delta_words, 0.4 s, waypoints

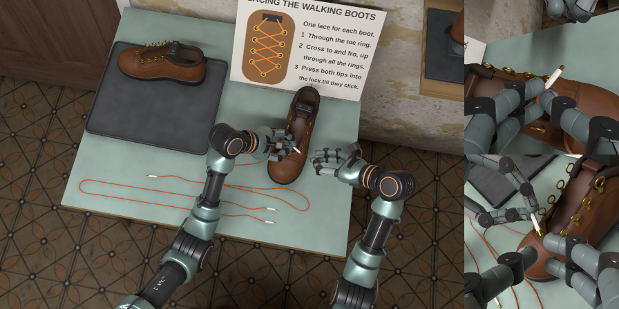R 245 1230 468, -67 56 50, 73 33 61, 5, tips 0 -12 145, 12 10 146, -12 10 146. L 169 1249 515, 74 64 21, -13 44 -89, 0, tips 0 6 147, 12 -5 148, -12 -5 148. Base. Camera 2144, 1 93 36, 100 -1 0

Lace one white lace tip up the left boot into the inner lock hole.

R right 10 down 54 away 27 tipnear 2 cw 1 open 3t500499500i500502501m500502501 L left 4 up 2 away 6 tipnear 18 ccw 20 tipleft 6 open 1t500493497i500507497m500506498 B500500500
